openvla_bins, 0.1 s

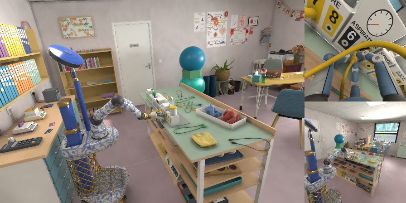R 111 148 1684, 89 3 46, 46 8 -89, 11, tips 0 -14 145, 9 6 144, -13 8 145. Base. Camera 1660, -8 -93 -36

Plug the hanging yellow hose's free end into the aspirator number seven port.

128 128 128 105 132 122 32 128 128 128 128 128 128 128 128 128 128 128 128
